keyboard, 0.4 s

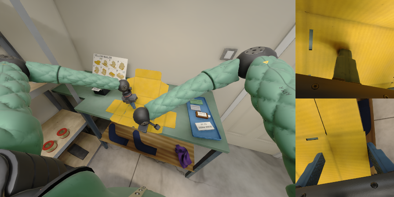R -6 585 380, 11 93 34, -28 36 -89, 78. L -110 589 553, 29 95 -10, 91 -31 -29, 0. Base. Head 17 41. Camera 1445, 0 67 75, 100 0 0

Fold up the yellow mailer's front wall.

R> d4 r32 w16 k8 j3 x1
